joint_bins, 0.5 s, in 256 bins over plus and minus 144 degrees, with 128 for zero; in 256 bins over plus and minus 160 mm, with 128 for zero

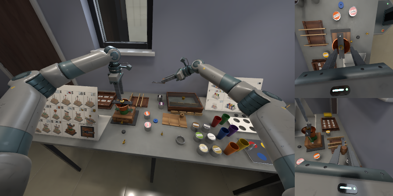R joints 84 26 -75 60 -66 54 -44, 855 -51 270, 32 75 -57, 92 -39 0, 27. L joints 93 39 -80 90 93 -102 -34, 658 241 246, -2 -1 -100, -100 -8 2, 54. Torso joints 701. Base. Camera 144 9 639, 78 8 -62, 10 -100 0

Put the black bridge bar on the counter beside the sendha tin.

128 128 128 128 128 128 128 0 128 128 128 127 128 128 125 107 128 128 128 128
